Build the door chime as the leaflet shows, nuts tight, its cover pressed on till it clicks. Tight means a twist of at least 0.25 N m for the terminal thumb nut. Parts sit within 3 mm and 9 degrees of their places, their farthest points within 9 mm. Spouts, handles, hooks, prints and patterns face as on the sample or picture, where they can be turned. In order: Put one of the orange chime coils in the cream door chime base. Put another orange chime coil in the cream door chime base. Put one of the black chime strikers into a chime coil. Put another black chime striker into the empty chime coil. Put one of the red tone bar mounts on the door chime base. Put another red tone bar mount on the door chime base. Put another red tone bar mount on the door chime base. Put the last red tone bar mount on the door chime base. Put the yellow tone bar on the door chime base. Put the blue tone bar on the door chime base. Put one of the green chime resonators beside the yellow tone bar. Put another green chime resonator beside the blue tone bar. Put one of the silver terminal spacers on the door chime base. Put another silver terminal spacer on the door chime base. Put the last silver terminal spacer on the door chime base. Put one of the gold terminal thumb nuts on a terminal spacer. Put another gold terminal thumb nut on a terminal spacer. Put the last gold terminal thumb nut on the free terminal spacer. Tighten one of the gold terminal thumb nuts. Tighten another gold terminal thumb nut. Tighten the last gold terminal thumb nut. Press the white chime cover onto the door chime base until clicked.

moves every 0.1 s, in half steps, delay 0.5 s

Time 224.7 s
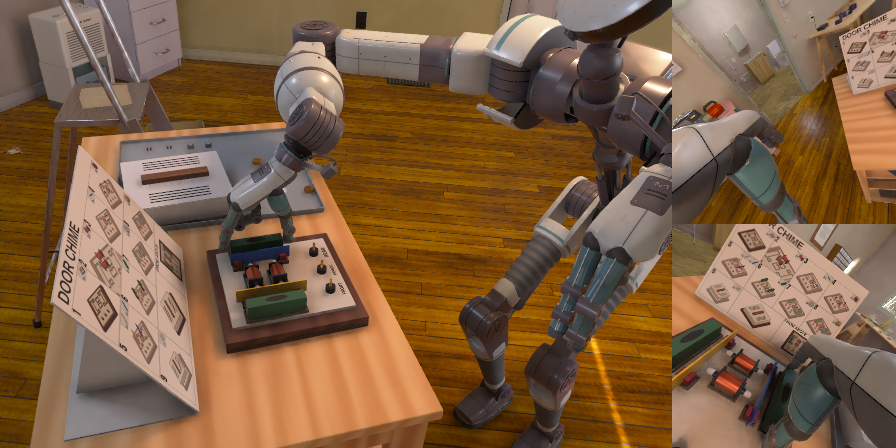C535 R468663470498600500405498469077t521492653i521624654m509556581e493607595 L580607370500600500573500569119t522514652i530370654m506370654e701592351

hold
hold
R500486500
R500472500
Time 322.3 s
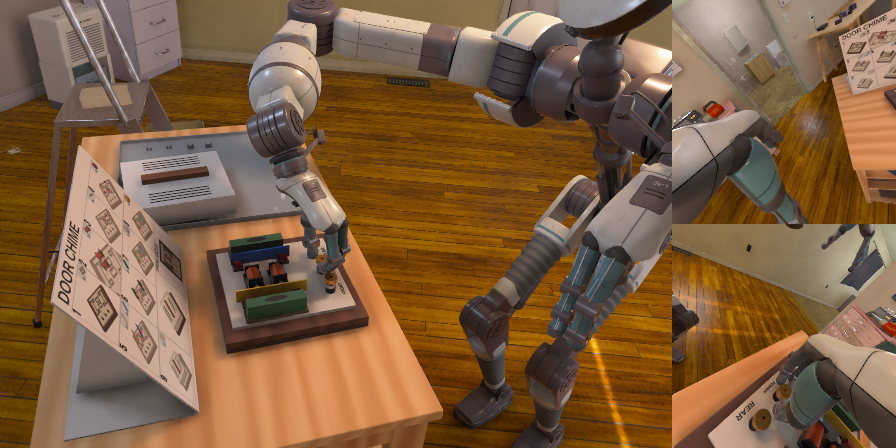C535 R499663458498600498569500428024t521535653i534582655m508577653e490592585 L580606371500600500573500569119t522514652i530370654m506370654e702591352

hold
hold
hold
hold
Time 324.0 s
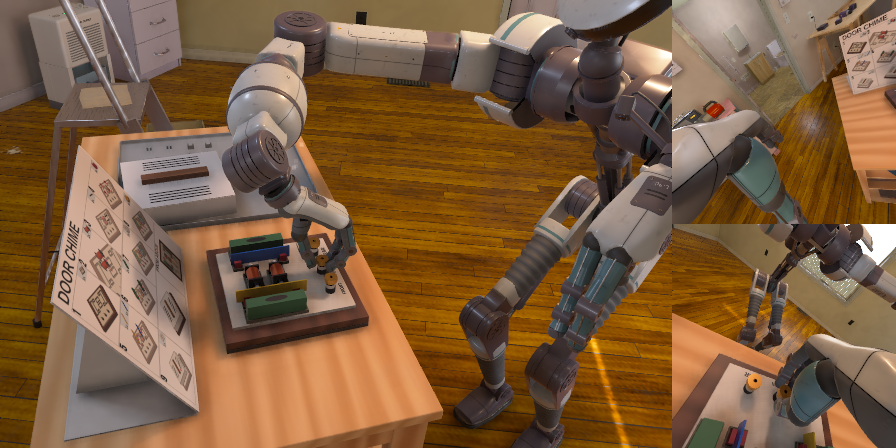C535 R500663457500600499600501510014t521541653i534575654m509575654e485594559 L580607370500600500573500569119t522514652i530370654m506370654e701592351

R501496504498604502500t502517494i497492497m499493497
R502498502498602502500t503515495i498493498e524486604
R502498502496596500500t503515496m500493498
R502496500496588500500
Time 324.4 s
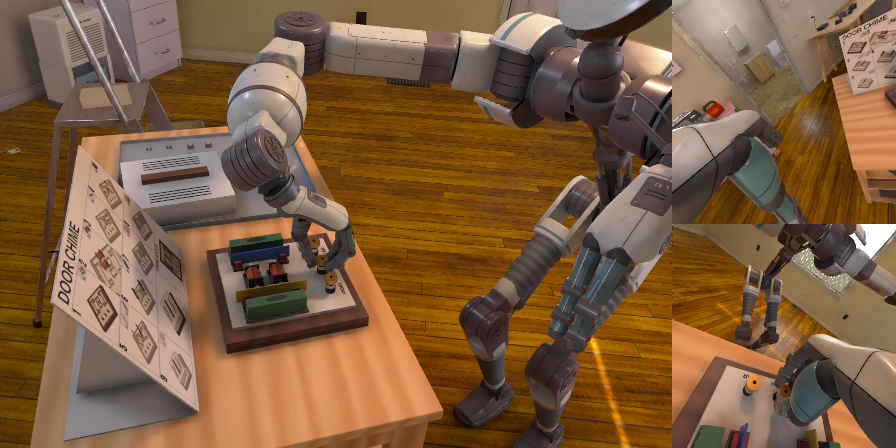C535 R499663457499600500600501497012t521541652i535574654m509574654e485594560 L580607370500600500573500569119t522514652i530370654m506370654e701592351

R500498500498578502500m499493497e519478557
R502498500500570502500t504514496m499494497
R502498500498564502500t503510497i499494498m500495497
R502498500498562502500t503509497i499495498m500496498
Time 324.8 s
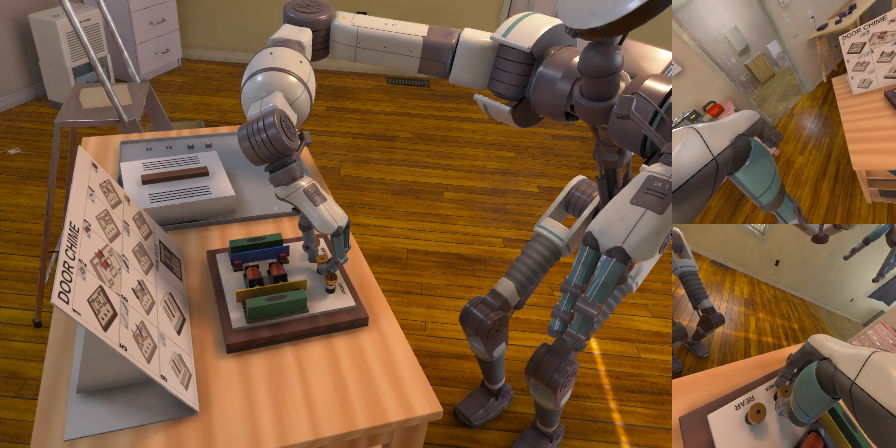C535 R500663457498600502572503431013t520541652i534574654m509574654e488592580 L580607371500600500573500569119t522514652i530370654m506370654e702592352

R502498500500562502500
R502498500500562502500t503510497
R502498498500564502500t503513496i498493498m500494497
R502498498500566502500t503517495i498491498m500492497
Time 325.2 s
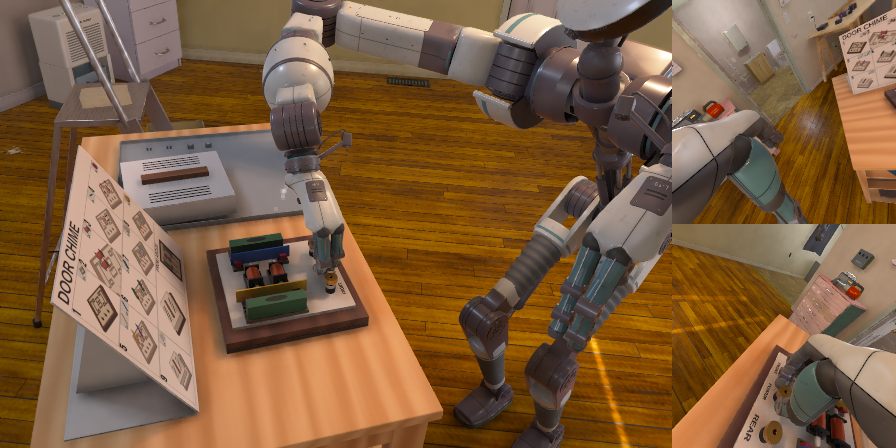C535 R500663458498600501525502403013t520541653i534574654m508574654e492588592 L580607370500600500573500569119t522514652i530370654m506370654e701592351

R502498498500570502500t503518495
R502498498500574502500i498491497e484496454
R500498498502582502500t504516495i498492497m500493497
R500498498502590502500t504513496i498493497m500494497e473490408
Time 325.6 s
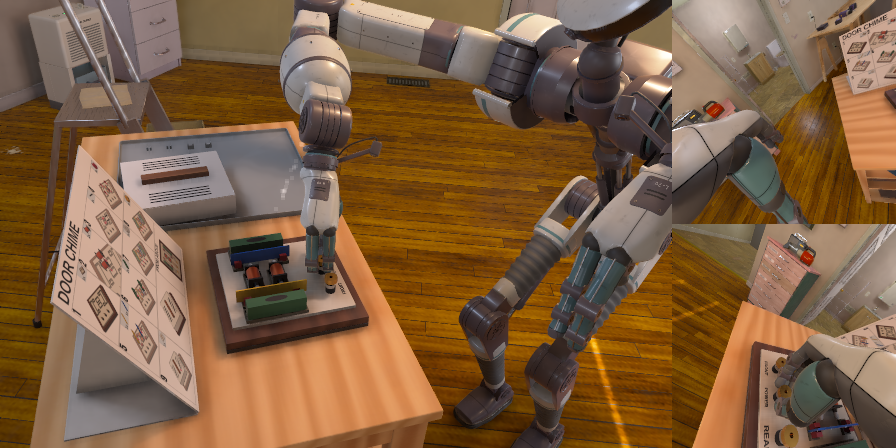C535 R500663458499600501481501402014t521541652i534575654m508575654e494587595 L580607370500600500573500569119t522514652i530370654m506370654e701592351

R500498496501598504500t503511497i499494498m500495498
R500498496503604504500t503510497i499494498m500496498e474488370 Le500500498
R500498496504606502500
R500498496504606502500i499495498e489474364
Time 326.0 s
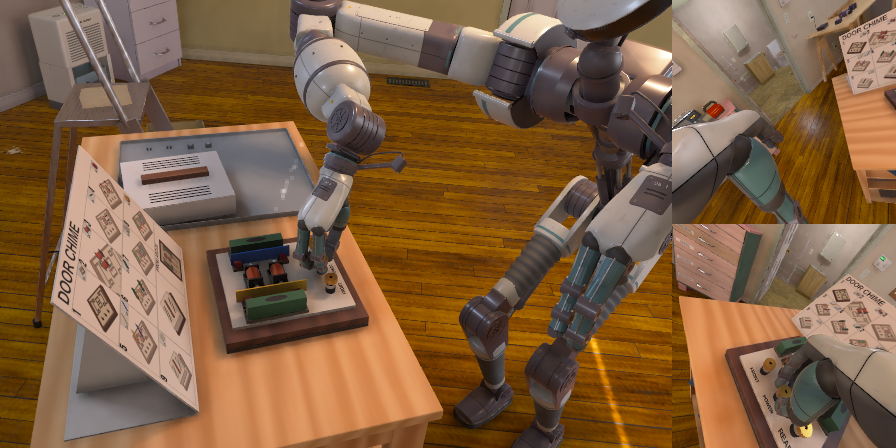C535 R500663457500600501434500425013t520541653i534574655m509575654e492588590 L580606370500600500573500569119t522514652i530370654m506370654e701592351

R500498496506604503500t503511497m500495498e505428362
R500496496506594503500t503513496i499494498e517400377
R500496498506560503500t503515496i498493498m500493498e515432423
Rt504516495i498492498m500492497
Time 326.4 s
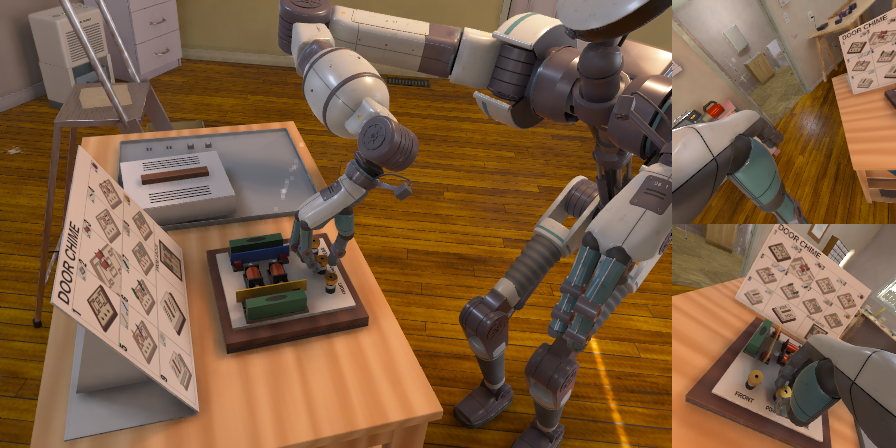C535 R501663457500600500401500487014t521540653i534574654m509575654e487586570 L580607371500600500573500569119t522514652i530370654m506370654e701592351

Ri498491497
R498498500t504514496
Rt502510497i499494498m499495498
Rt500503500i500499500m500499500
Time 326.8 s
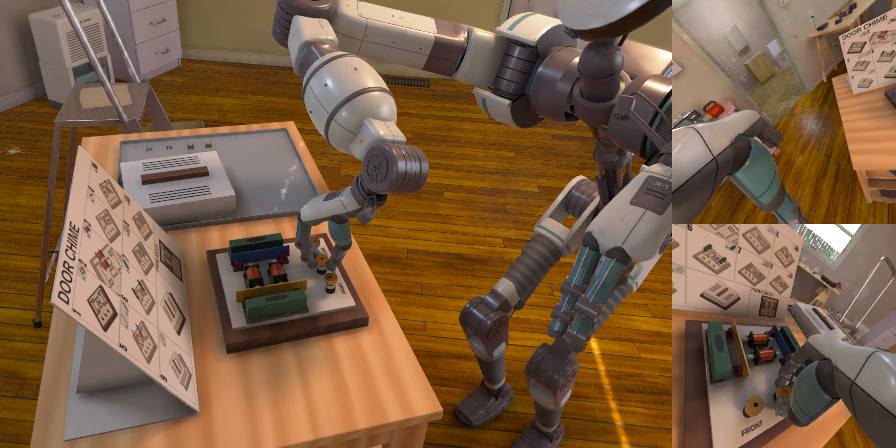C535 R501663457500600500415500553013t520541652i534575654m509575654e487575545 L580607370500600500573500569119t522514652i530370654m506370654e701591351

Rt499500500i500501500m500501500
Rt500499500i500501500
Ri500501500m500501500
Ri500502500m500501500
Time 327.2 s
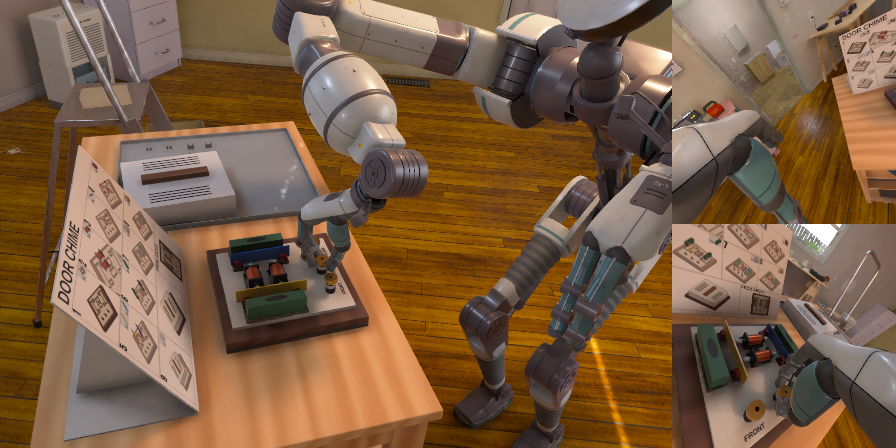C535 R501663457500600501418499557013t521541653i534574654m509575654e488572541 L580606371500600500573500569119t522514652i530370654m506370654e702592351

Rt501498500i500504500m500504500
Rt501496500i500504500m500505500
Rt501496499m500505499
Rt500498500i500502500m500502500
Rt500499500
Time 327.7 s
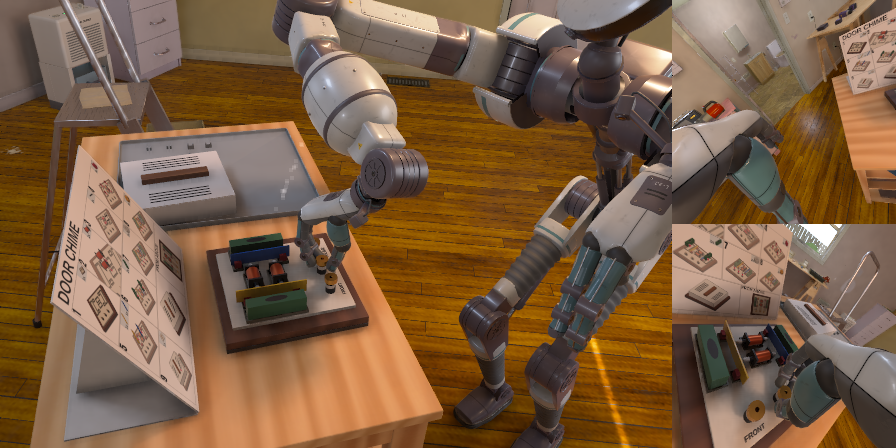C535 R500663457500600501418499557017t520539653i534576655m509577655e488572541 L580607370500600500573500569119t522514652i530370654m506370654e702592351

hold
R500500500500490500500
R500500500500450498500e499488544
R500500502500408498500e500484585
